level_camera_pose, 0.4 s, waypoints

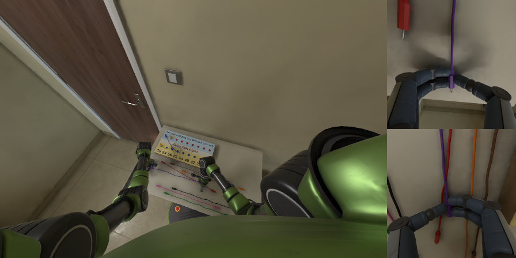R 66 982 173, 0 100 0, 23 0 97, 3, tips 0 -16 128, 12 3 131, -12 6 130. L -328 984 273, 0 100 0, -26 0 -96, 5, tips 0 12 127, 12 -10 130, -12 -10 130. Base. Camera 984, 0 84 54, 100 0 0
R517745293500600500523500597003t500500500i500500500m500500500 L418746318500600500474500404005t500500500i500500500m500500500 B500500500

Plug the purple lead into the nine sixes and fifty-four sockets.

R516741294500600500523500597000t500504499i500496497m500497498 L419741318500600500474500404000t500493497i500506497m500506497
